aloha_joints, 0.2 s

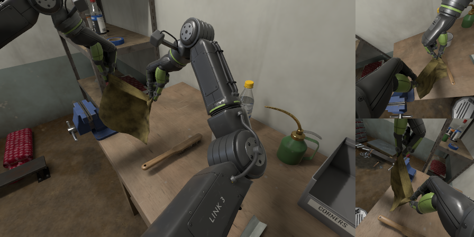R joints 84 32 -43 70 94 -95 -4, 549 -155 244, -24 23 -94, 67 74 1, 0, tips 14 38 124, 18 50 125, 6 45 63, -10 43 56, -22 42 51. L joints 113 9 -77 58 98 -87 30, 540 -31 307, -24 -7 -97, -87 47 18, 0, tips 10 -43 124, 18 -50 125, 6 -45 63, -10 -43 56, -22 -41 51. Torso joints 384. Camera 59 -308 529, 79 13 -60, 13 -99 -4
[1.965, 0.157, -1.352, 1.019, 1.706, -1.518, 0.516, 0.00, 0.010, -0.043, 0.124, 0.018, -0.050, 0.125, 0.006, -0.045, 0.063, -0.010, -0.043, 0.056, -0.022, -0.041, 0.051, 1.470, 0.565, -0.752, 1.220, 1.644, -1.657, -0.062, 0.00, 0.014, 0.038, 0.124, 0.018, 0.050, 0.125, 0.006, 0.045, 0.063, -0.010, 0.043, 0.056, -0.022, 0.042, 0.051, 0.384]

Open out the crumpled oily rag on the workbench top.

[1.959, 0.145, -1.337, 0.993, 1.732, -1.524, 0.367, 0.00, 0.017, -0.065, 0.115, 0.021, -0.028, 0.115, 0.006, -0.044, 0.063, -0.010, -0.043, 0.056, -0.021, -0.041, 0.051, 1.429, 0.570, -0.740, 1.235, 1.655, -1.627, -0.004, 0.00, 0.017, 0.059, 0.116, 0.020, 0.031, 0.116, 0.006, 0.045, 0.063, -0.010, 0.044, 0.056, -0.022, 0.042, 0.051, 0.384]
